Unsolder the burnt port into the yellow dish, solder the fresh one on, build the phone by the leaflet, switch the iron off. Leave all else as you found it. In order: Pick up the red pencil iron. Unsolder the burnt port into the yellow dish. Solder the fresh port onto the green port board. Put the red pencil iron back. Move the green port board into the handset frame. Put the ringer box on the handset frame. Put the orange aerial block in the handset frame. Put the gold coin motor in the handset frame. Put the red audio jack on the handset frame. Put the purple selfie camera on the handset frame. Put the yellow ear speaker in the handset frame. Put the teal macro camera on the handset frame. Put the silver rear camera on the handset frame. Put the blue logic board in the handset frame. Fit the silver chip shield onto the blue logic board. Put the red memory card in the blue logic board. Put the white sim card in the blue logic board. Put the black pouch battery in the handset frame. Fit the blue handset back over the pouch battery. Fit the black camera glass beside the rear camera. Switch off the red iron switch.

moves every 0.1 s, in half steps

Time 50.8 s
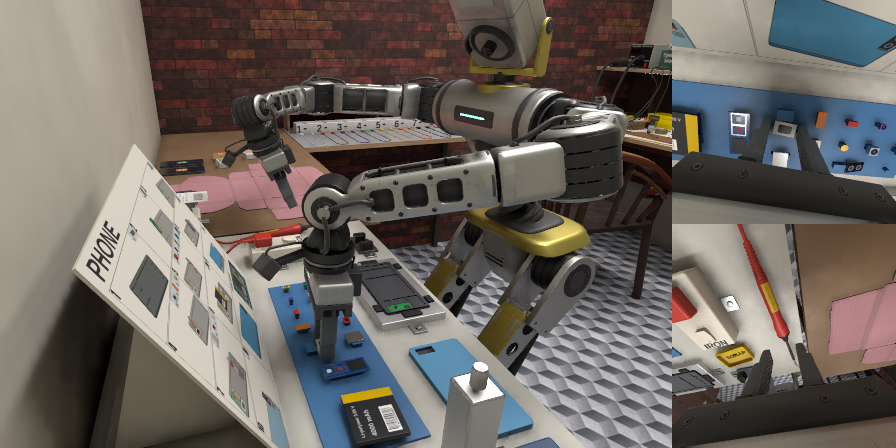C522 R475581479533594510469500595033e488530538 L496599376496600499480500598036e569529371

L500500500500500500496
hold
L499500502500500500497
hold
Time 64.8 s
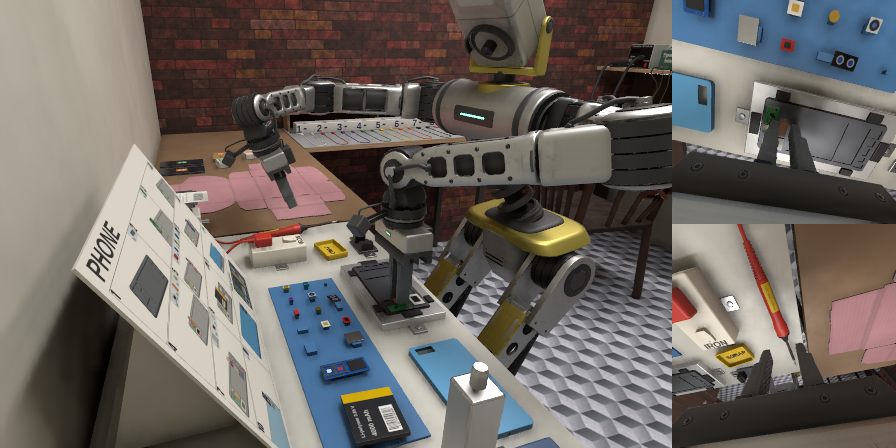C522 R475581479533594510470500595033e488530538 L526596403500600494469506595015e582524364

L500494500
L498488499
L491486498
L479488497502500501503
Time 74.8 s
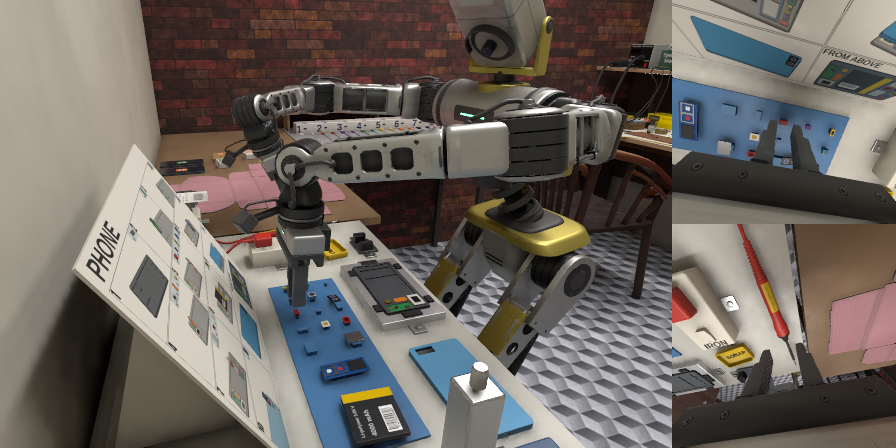C522 R475581479533594510470500595033e488530538 L485592395493600498469500595020e558526379

L501520498
L500520500
L499516502
L500512500
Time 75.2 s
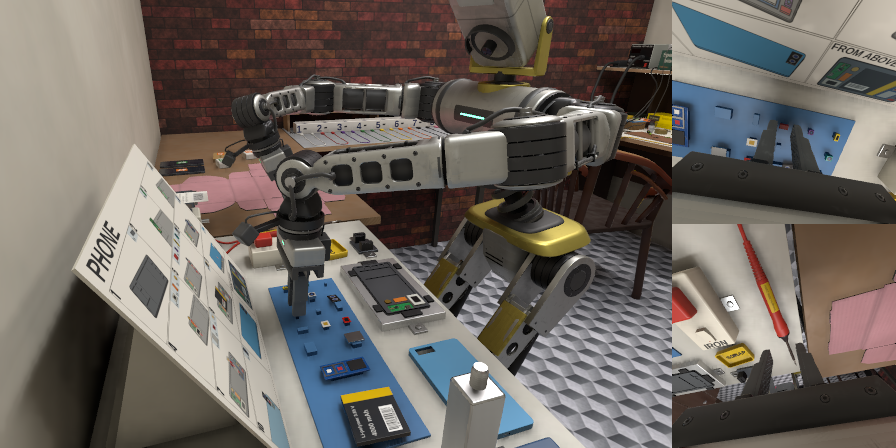C522 R475581479533594510470500595033e488530538 L485595395493600499469499595020e558528379

L500510500
L500508500
L500504500
L500502500
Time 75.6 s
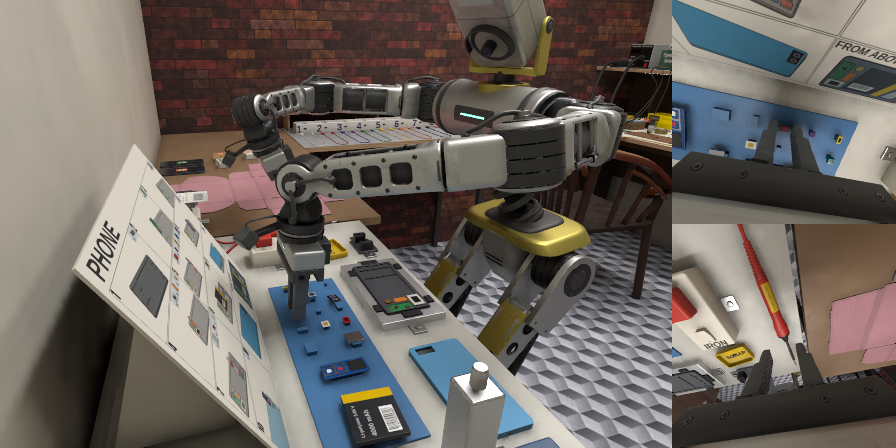C522 R475581479533594510470500595033e488530538 L485597395493600499469499595020e558529379

L500500500500500500497
L500500500500500500496
hold
L500500500500500500497
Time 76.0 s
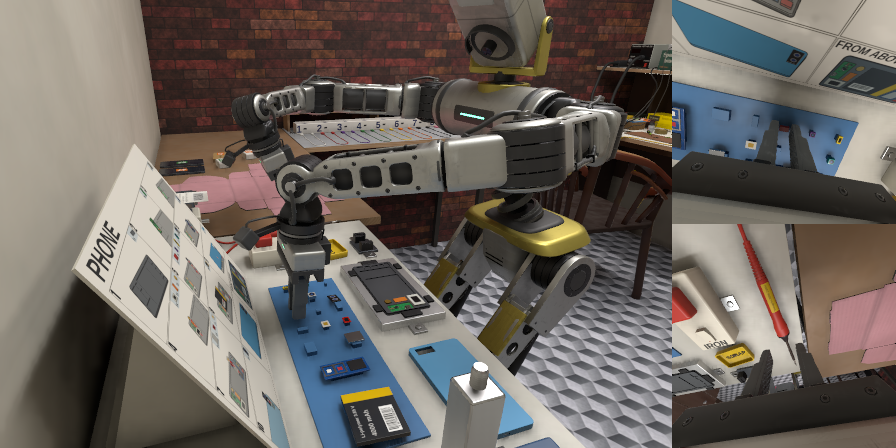C522 R475581479533594510470500595033e488530538 L485597395493600499469499595016e558529379

hold
L500500500500500500497
hold
hold
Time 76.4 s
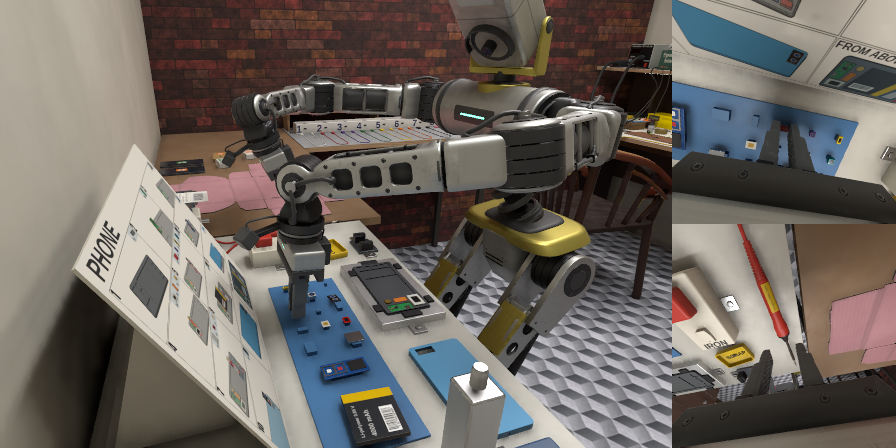C522 R475581479533594510470500595033e488530538 L485597395493600499469499595012e558529379

L500500500500500500496
L500500500500500500509
hold
hold
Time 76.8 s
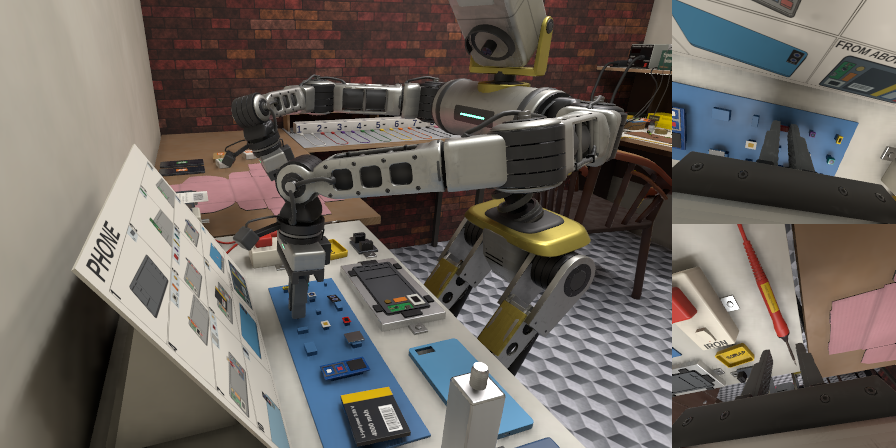C522 R475581479533594510470500595033e488530538 L485597395493600499469499595012e558529379

hold
hold
L500494500
L500488500
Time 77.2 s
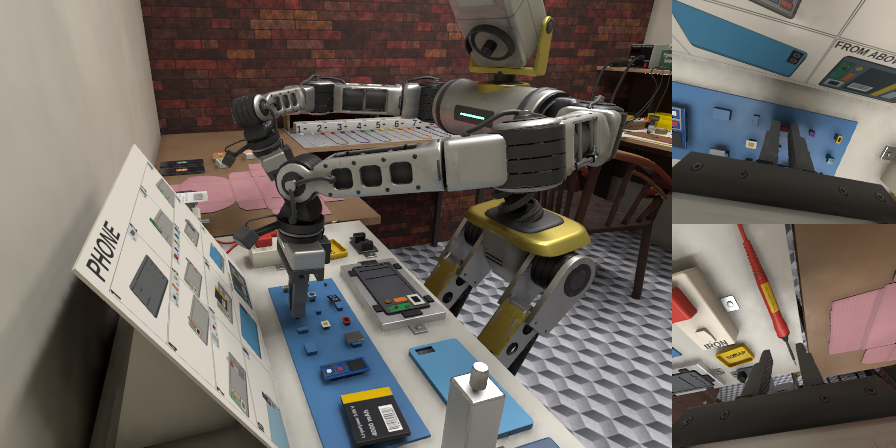C522 R475581479533594510470500595033e488530538 L485596395493600499469499595012e558529379

L503480503
L511478509e507482495
L531484529500500497500e513480490
L551492548498500496500e520480486
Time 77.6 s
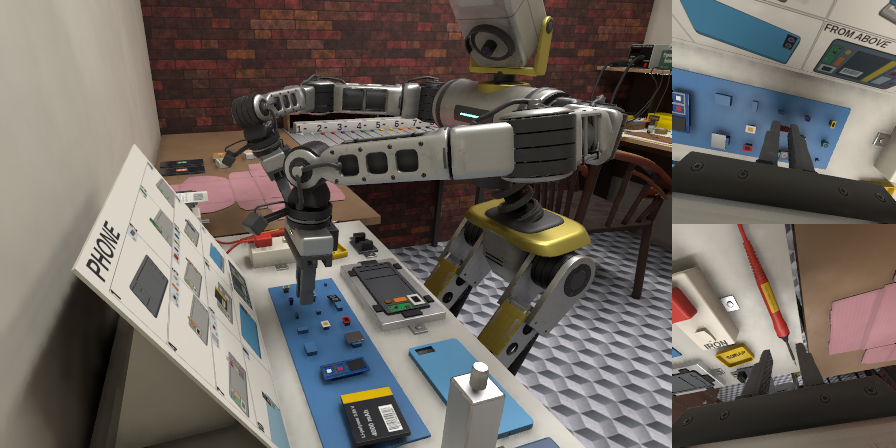C522 R475581479533594510470500595033e488530538 L489593399494600499469500595012e559526378

L565498563497500495500e519482487
L572498569497500495500
L575500572498500493500
L575500572498500493500
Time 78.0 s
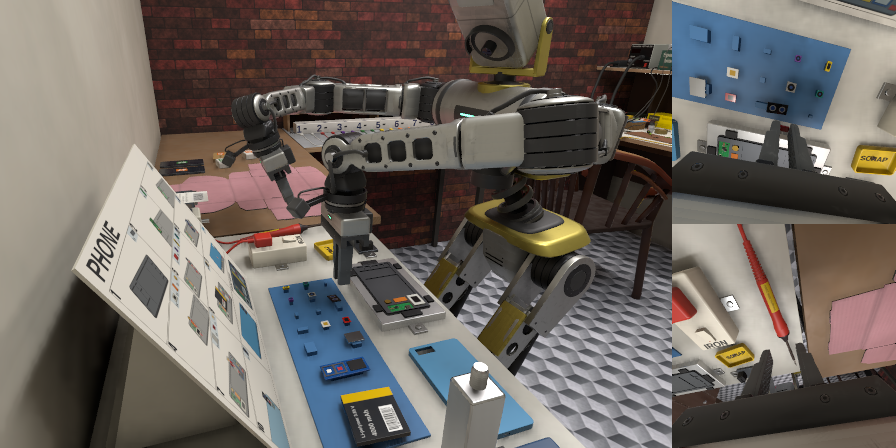C522 R475581479533594510470500595033e488530538 L505592414498600496469503595012e563523375

L572500572497500495500e502484501
L572498572498500496500
L569498567500500494500
L561500558498500493500
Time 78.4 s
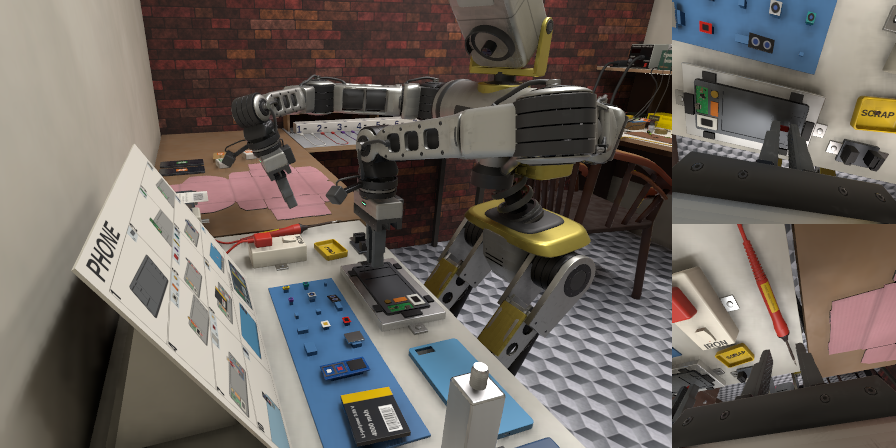C522 R475581479533594510470500595033e488530538 L520592429501600494469506595012e563520376

L543500542
L526500528
L511500512
hold
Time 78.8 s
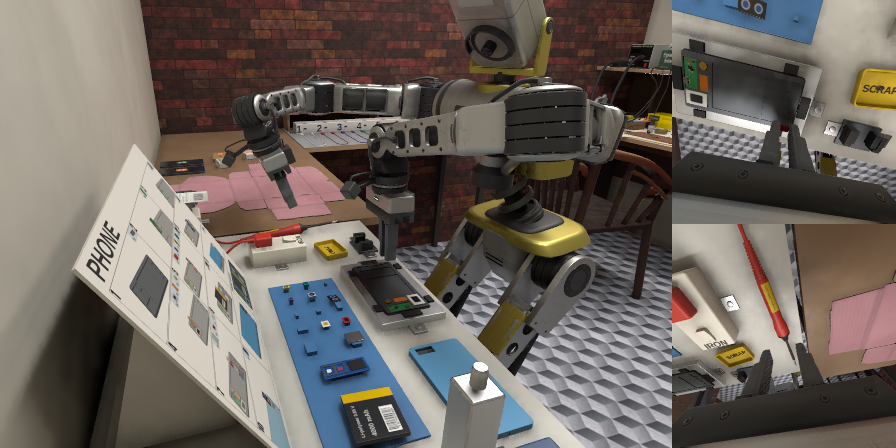C522 R475581479533594510469500595033e488530538 L525592434502600494469507595012e561520378

L500500500
hold
hold
hold
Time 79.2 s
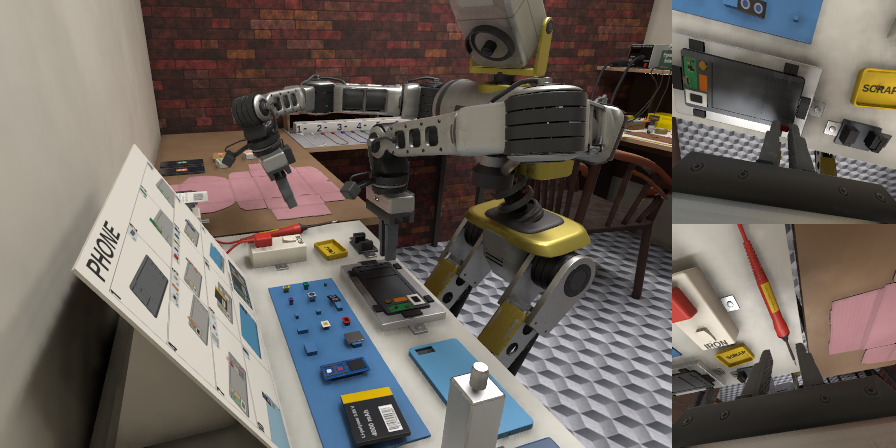C522 R475581479533594510469500595033e488530538 L525592434502600494469507595012e561520378

hold
hold
L500508500498500499500
L499514502
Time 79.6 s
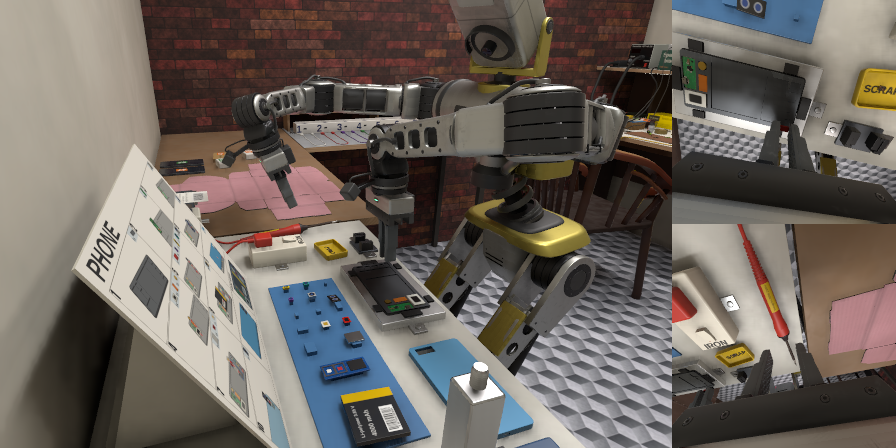C522 R475581479533594510469500595033e488530538 L525593434503600493469507595012e560520378

L499514502
L500510500
L500506500
L500504500
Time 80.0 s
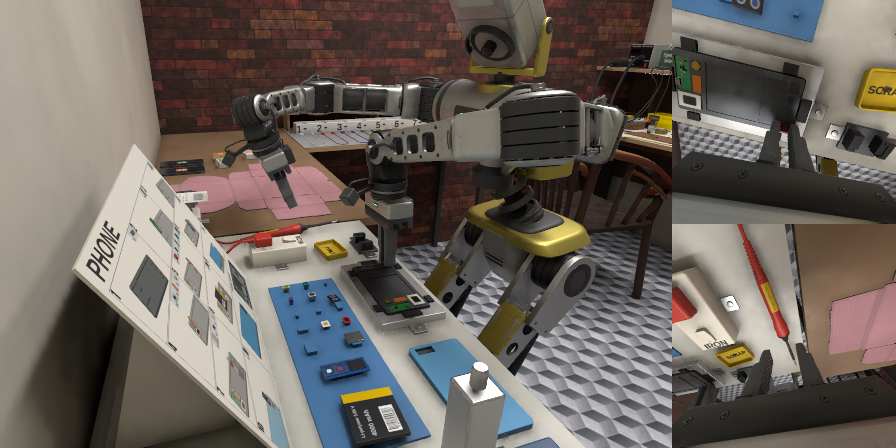C522 R475581479533594510470500595033e488530538 L525595434503600493469507595012e560521378

L497504500
L497502500
L496500502
L495500503e495494506
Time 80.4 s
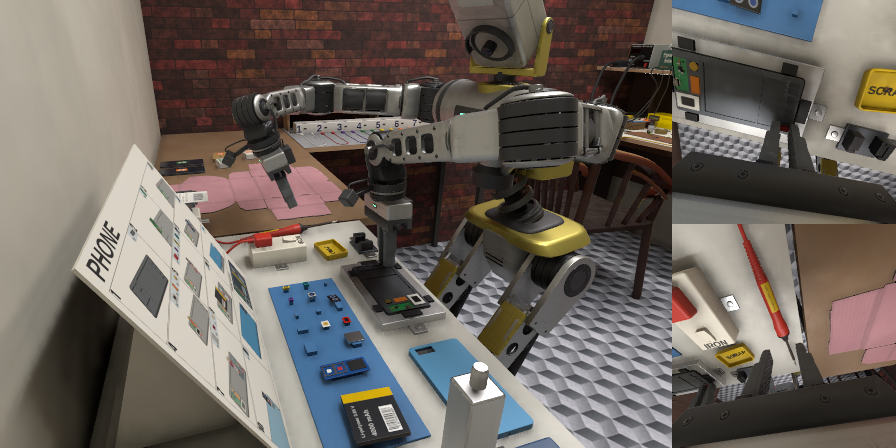C522 R475581479533594510470500595033e488530538 L525595434503600493469508595012e559522378

L494502500500500500500
hold
L497502500
L497500500502500501510
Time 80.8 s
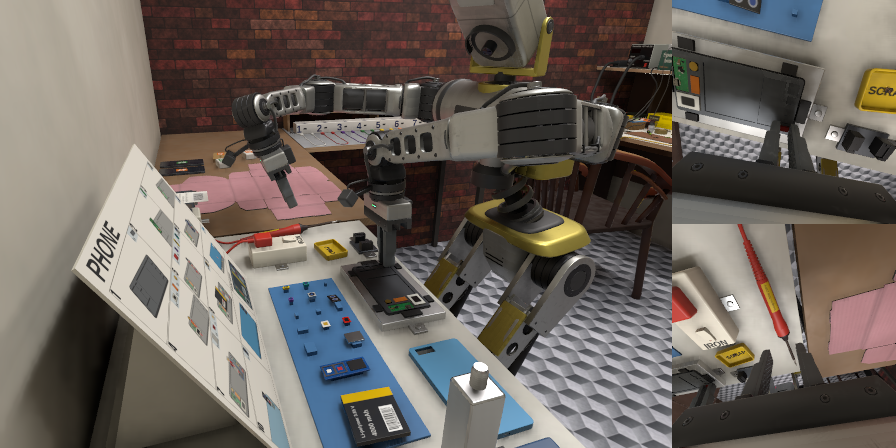C522 R475581479533594510469500595033e488530538 L525595434504600493469508595015e559521379

L497500500502500501505
hold
hold
hold
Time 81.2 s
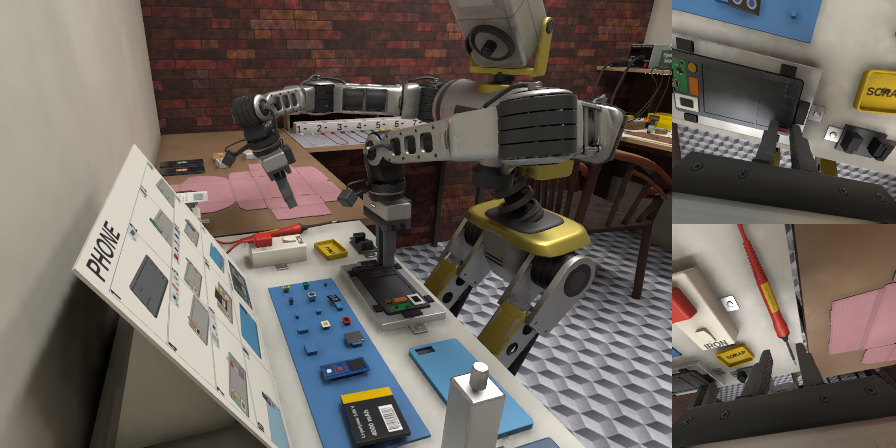C522 R475581479533594510470500595033e488530538 L524595434504600494469507595017e559521379

hold
L500496500
L498490499
L490486494
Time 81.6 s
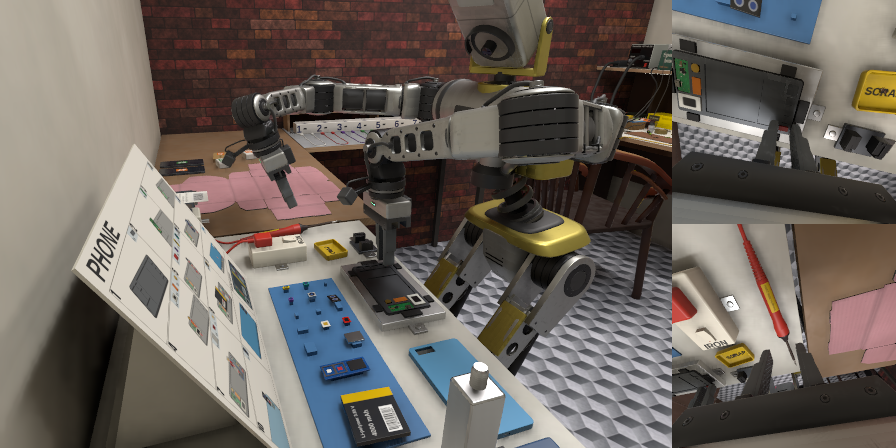C522 R475581479533594510470500595033e488530538 L524594434503600494469507595017e559521379

L478486486499500502497
L454490468502500504500
L429494450503500505500
L414496440503500505500e501502498
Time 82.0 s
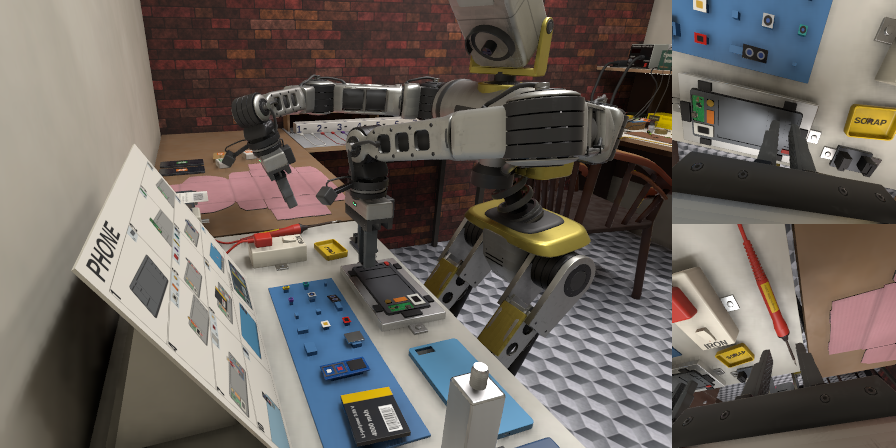C522 R475581479533594510469500595033e488530538 L512592426501600495469505595014e560521378

L407496436502500507500
L404494437502500507500
L407496436502500507500
L410496439502500507500
